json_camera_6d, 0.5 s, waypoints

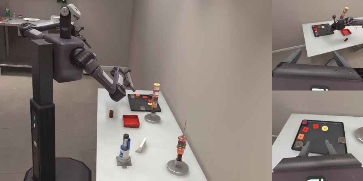R -27 -11 2272, 62 62 49, 32 37 -87, 51. L -402 -348 2350, 66 74 13, -21 34 -92, 110. Base. Camera 950, 10 -93 -37
{"right": {"position": [-0.027, -0.011, 2.272], "rotation": [0.718, -0.696, -0.030, 0.322, 0.370, -0.871], "gripper": 0.051}, "left": {"position": [-0.402, -0.348, 2.350], "rotation": [0.723, -0.576, -0.381, -0.209, 0.343, -0.916], "gripper": 0.110}, "base": [0.000, 0.000, 0.000]}

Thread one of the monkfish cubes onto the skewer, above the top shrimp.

{"right": {"position": [-0.051, -0.023, 2.385], "rotation": [0.681, -0.731, 0.042, 0.442, 0.365, -0.819], "gripper": 0.051}, "left": {"position": [-0.402, -0.348, 2.350], "rotation": [0.723, -0.576, -0.382, -0.210, 0.344, -0.915], "gripper": 0.110}, "base": [0.000, 0.000, 0.000]}
